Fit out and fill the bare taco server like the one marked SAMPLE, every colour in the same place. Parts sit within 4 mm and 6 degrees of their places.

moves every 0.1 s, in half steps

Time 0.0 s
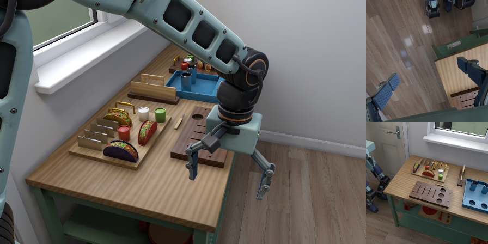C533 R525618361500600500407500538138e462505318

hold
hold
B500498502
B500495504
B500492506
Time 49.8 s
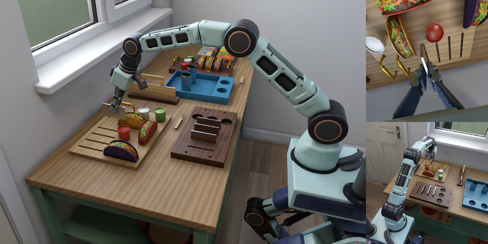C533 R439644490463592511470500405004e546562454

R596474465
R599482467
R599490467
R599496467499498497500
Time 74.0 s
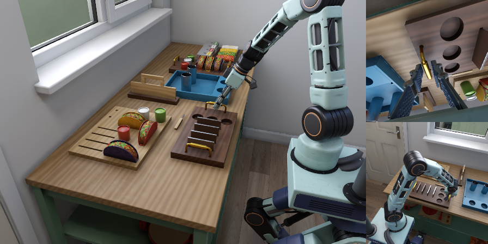C533 R541661531459590512472500404025e599537465

hold
hold
R500490500
R500476500
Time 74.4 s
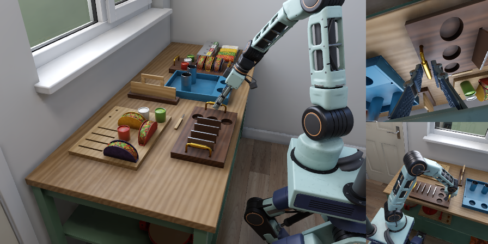C533 R542660531459590512472500404025e599537465

R496456498
R487442495
R459448487499500497500
R431464477498500492530
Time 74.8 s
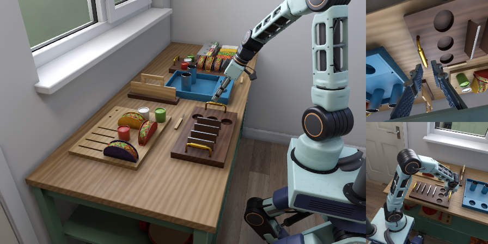C533 R538649529459591512471500404025e599535458

R410476470498500492500
R404484467498500492500
R402490466498500492500
R402494466498500492500
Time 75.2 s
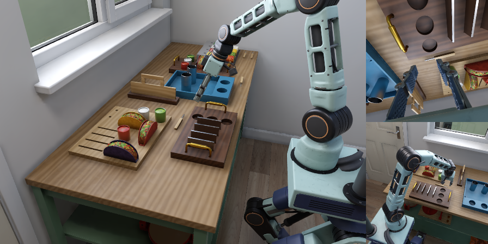C533 R517645522466593510472500404055e591536458

R402496466498502492500
R401496465498502492500
R404498467498500492500
R404496467498500492500
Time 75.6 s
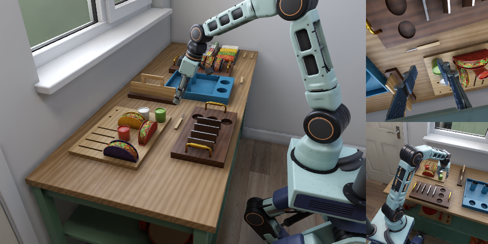C533 R496644515473596508471500404055e578541459

R402496466497500494500
R401496465497500494500
R402498466498500492500
R401500465498500492500
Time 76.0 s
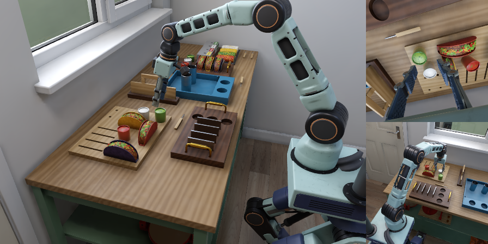C533 R475643507479598506471499404055e562550461

R402506466497500494500
R409510472498500495500
R425516476500500496500
R442520481499500497500
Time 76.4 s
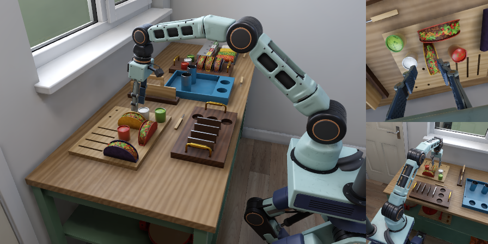C533 R456646500485599504471500404055e545566461

R464522490
R484520496500500500500
hold
hold
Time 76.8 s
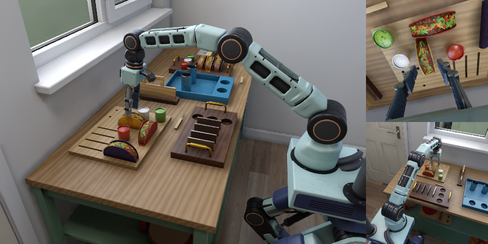C533 R451650498487599504471500404055e541572461

R499500502
hold
R500502500
R502508501
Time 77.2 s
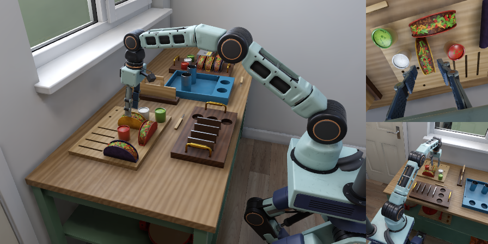C533 R451650498486599504471500404055e541572461

R502516501
R503526499500502500500
R501530498
R500526500
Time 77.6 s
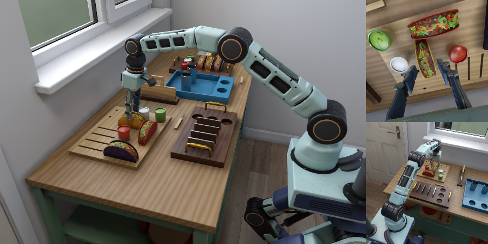C533 R451655498486599504470500405055e541572461

R500516500
R500506500
R500502500
R500502500500500500481
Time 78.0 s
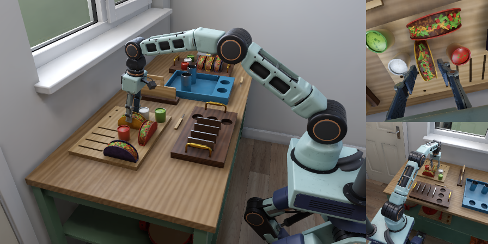C533 R451657498486599504470500405055e541573462

hold
hold
hold
R500498500
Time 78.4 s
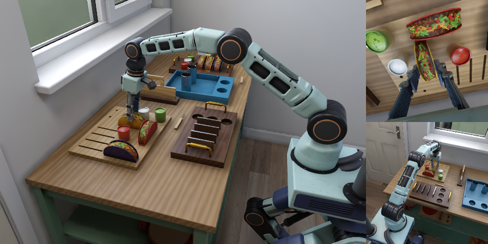C533 R451657498486599504470500405038e540573462

R500488500
R500474500500500500497
R500450500
R500428500
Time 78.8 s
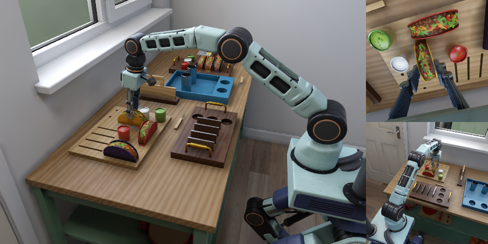C533 R451652498486599504470500405038e541572461

R502416501
R507416499
R532434492
R560456485
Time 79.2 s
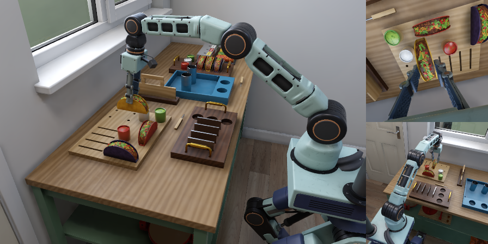C533 R454635498486599504470500405038e545566460

R586476480
R599490476
R603498473
R603502473498498499500
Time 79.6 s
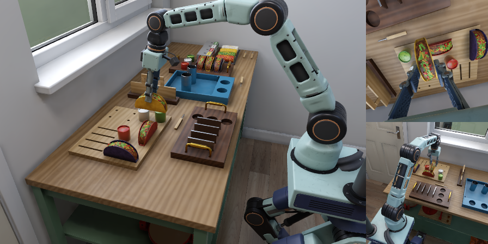C533 R474632493485599504470500405038e563547453

R600506474499498497500
R603508473
R603510473
R604512474
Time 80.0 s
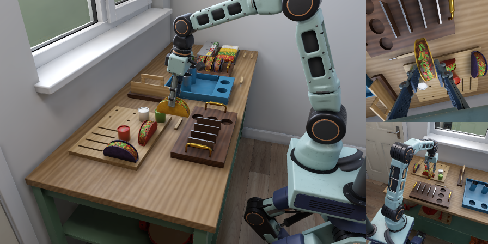C533 R496633487485599504471500404038e581536446

R600520474
R595528476
R586542478
R576552481499498497500
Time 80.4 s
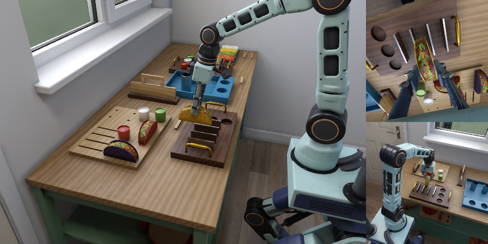C533 R517640482485599504471500404038e595531440

R553558485
R529554493
R513542498
R504526500
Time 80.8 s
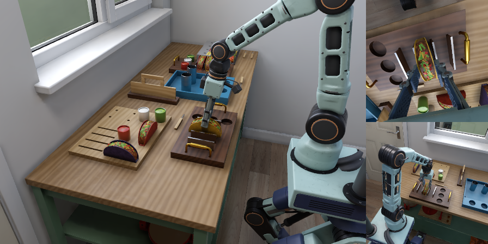C533 R525651480486599504471500404038e596531440

R500512500
hold
hold
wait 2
R499500497
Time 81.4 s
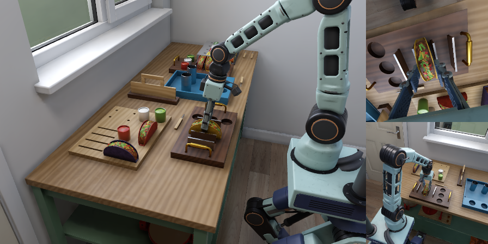C533 R525653480486599504471500404038e595531441

R500502496
R499504497
R500506500
R500506500
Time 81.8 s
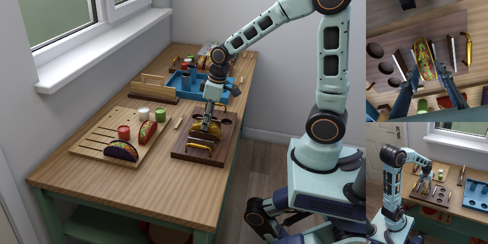C533 R525654480486599504471500404038e594532441

R500504500500500500512
R500502500
hold
hold
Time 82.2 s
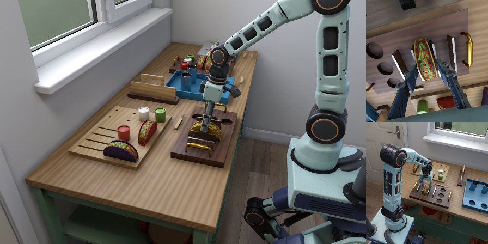C533 R525654480486599504472500404050e594532441

hold
hold
R501488498
R498474499
R488452501
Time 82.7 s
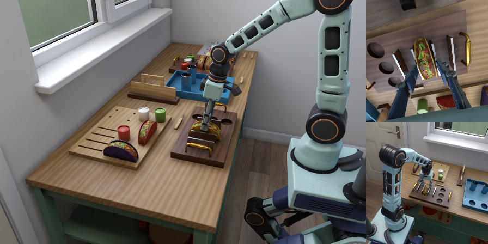C533 R525652480486599504472500404050e596531440

R470436500
R442440498
R414454499500502500512
R398474500
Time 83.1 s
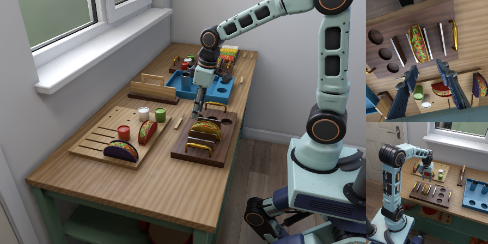C533 R513639480486599504471500404051e593532440

R394488498
R394498498
R393504497
R393510497
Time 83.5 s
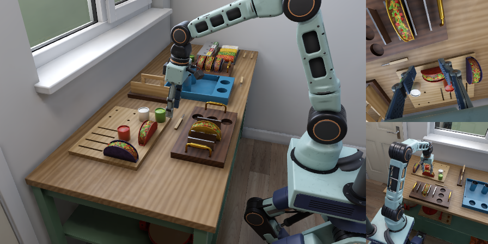C533 R490638479487599504471500404062e575538446

R393512497
R392514499501502503500
R392516499
R394520498
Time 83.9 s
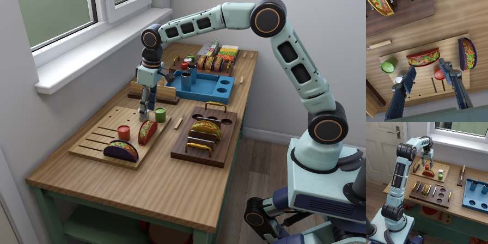C533 R466641478487599504470500405062e556550450

R403522498
R419528500
R436532500
R463528501
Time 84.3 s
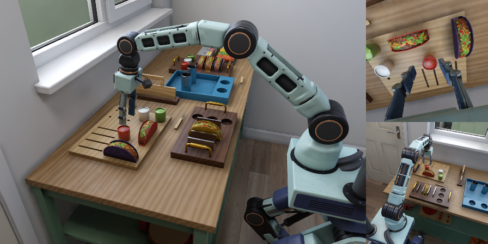C533 R449647478487599504470500405062e542566452

R483520502
R495510502
R498502499499502502500
hold
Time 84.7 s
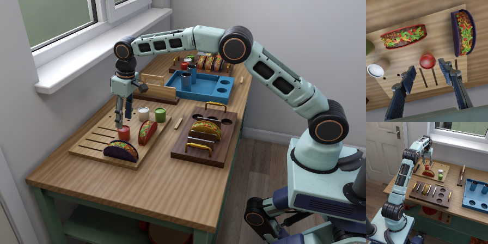C533 R446650478486599504469500405062e540569452

hold
R499508502
R498518499
R498532499
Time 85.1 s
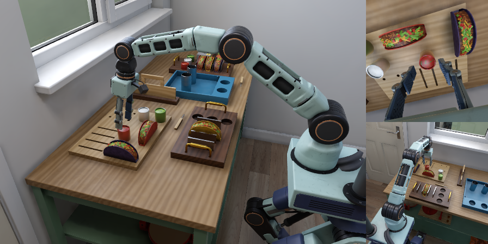C533 R446651478486599504469499405062e540569452

R496540498
R498542499
R498536499
R500524500
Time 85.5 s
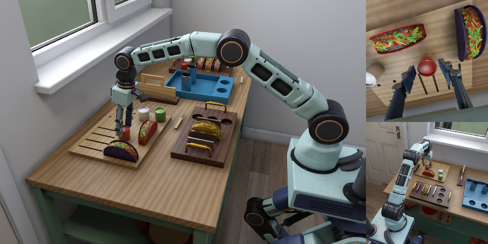C533 R446660478486599504469499405062e538571452

R500514500
R500506500
hold
hold
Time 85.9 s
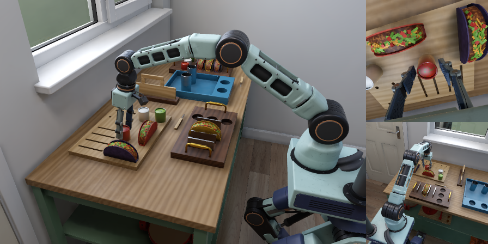C533 R446662478486599504469499405062e538572452

R500500500500498500482
hold
R500500500500500500500
hold
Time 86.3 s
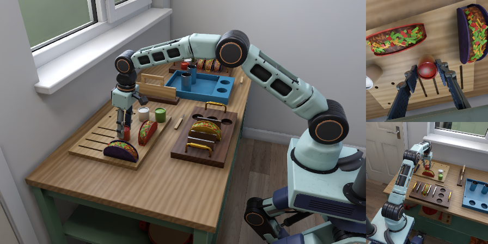C533 R446662478486599504470499405047e538572453

hold
hold
R500492500500500500496
R500480500
R502458501
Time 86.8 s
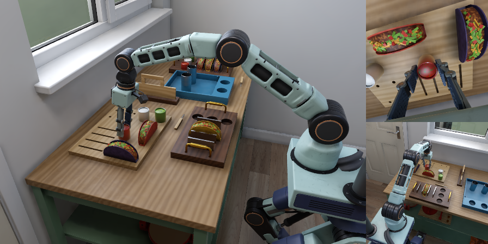C533 R446659478486599504469499405047e538571452

R504434502
R518422509
R542424523
R569444537
